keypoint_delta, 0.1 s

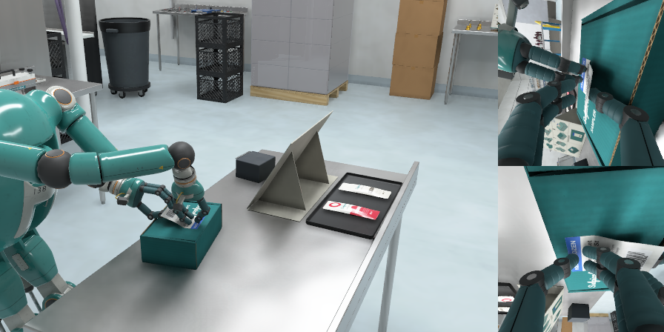R -151 691 1320, 8 94 34, -97 -1 24, 5, tips 0 -11 145, 12 10 146, -12 11 147. L -225 675 1347, 92 34 -21, -33 94 7, 15, tips 0 17 145, 12 -15 147, -12 -15 146. Base. Camera 797, 0 37 93, 100 -1 0

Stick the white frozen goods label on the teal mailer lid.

R501505500504500499495499501t500500500i500502502m500500500 L495502501499505500502495500t500505501i500499500m500499501 B500500500
